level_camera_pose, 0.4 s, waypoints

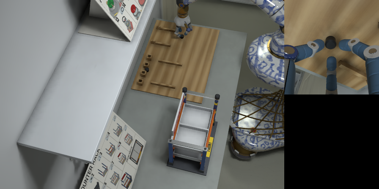R 111 1634 1481, -1 100 0, -98 -1 20, 28, tips 0 -22 147, 19 11 147, -19 11 146. Base. Camera 1684, -7 84 54, 100 8 0
R528908620499600500402499520028t500500500i500500500m500500500 B500500500

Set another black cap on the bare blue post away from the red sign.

R528914621499600500401499516026t500502500i499499500
